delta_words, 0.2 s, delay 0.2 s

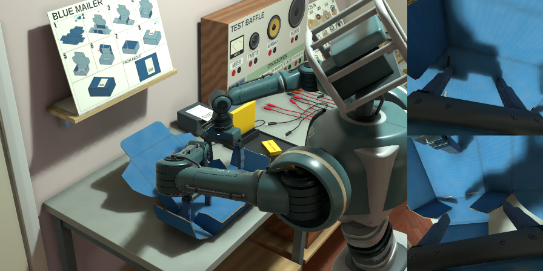R 64 967 1522, 9 99 -7, -81 11 58, 109. L -24 1044 1365, 0 100 0, 62 0 79, 90. Base. Camera 1858, 0 50 87, 100 1 0

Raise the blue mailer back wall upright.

R right 35 down 2 near 24 tipnear 2 tipright 3 close 1 L left 1 down 19 near 1 tipaway 0 open 1 B500500500
